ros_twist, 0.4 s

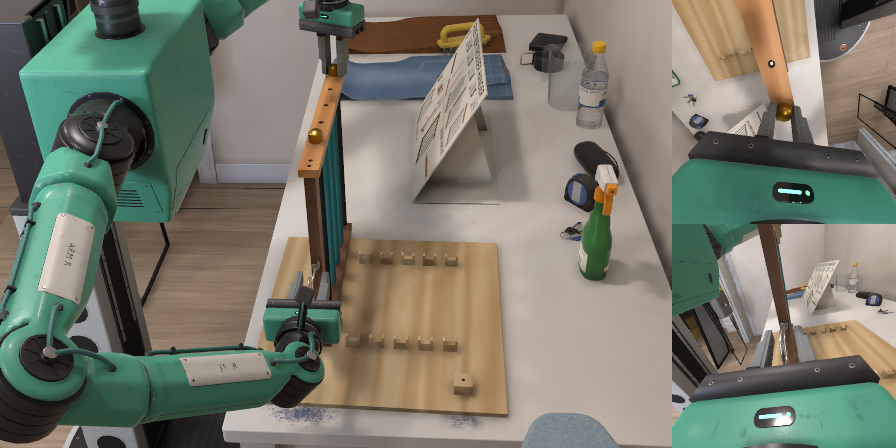R 377 -216 943, -1 100 0, 100 1 0, 30. L 374 172 1132, 0 0 -100, -92 40 0, 22. Base. Camera 579 -1228 1757, -13 81 -57, 99 12 -5

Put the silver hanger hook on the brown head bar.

right_twist: {linear: {x: 0.000, y: 0.003, z: -0.007}, angular: {x: 0.02, y: -1.37, z: -0.02}}
right_gripper: {position: 0.057}
left_twist: {linear: {x: 0.000, y: 0.000, z: 0.000}, angular: {x: 0.00, y: 0.00, z: 0.00}}
left_gripper: {position: 0.000}
cmd_vel: {linear: {x: 0.000, y: 0.000}, angular: {z: 0.000}}
